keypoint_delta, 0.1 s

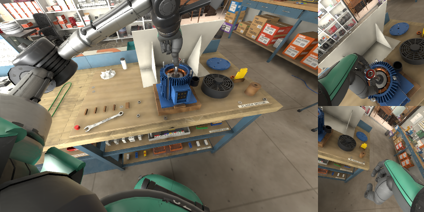R 425 138 98, 0 100 1, 19 -1 98, 11, tips 18 29 106, 17 66 108, 7 43 74, -10 40 66, -22 39 60. L 55 208 381, 11 99 -2, -11 -1 -99, 15, tips 18 -26 106, 17 -67 109, 6 -45 63, -10 -43 56, -22 -42 51. Base. Head 21 43. Camera 413, -4 77 63, 100 5 0

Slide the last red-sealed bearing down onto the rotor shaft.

R500500500499499496501499505t500499500i500500499m500500500r500500500l501500499 L500500500502501516498501486t500487494i502515494m500500500r500501500l501500500 B500500500
